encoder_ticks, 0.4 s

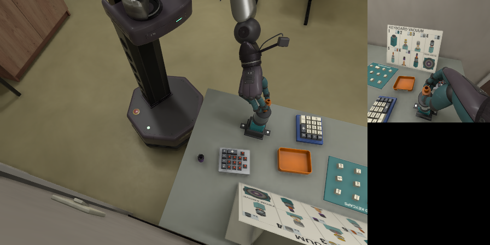R joints -56 52 -49 107 1 1 102, 615 103 203, 45 29 -84, 50 -86 -2, 17, tips 15 29 124, 24 60 126, 6 61 125, -10 43 56, -22 42 51. Torso joints 741. Base. Camera 803 -312 891, -39 21 -89, 60 80 -7
1407,2643,1491,3270,2058,2061,3210,17,15,29,124,24,60,126,6,61,125,-10,43,56,-22,42,51,741,0,0,2048

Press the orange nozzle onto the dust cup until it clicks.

1410,2653,1495,3269,2062,2053,3213,2,19,49,117,21,47,121,6,53,122,-10,43,56,-21,41,51,741,0,0,2048
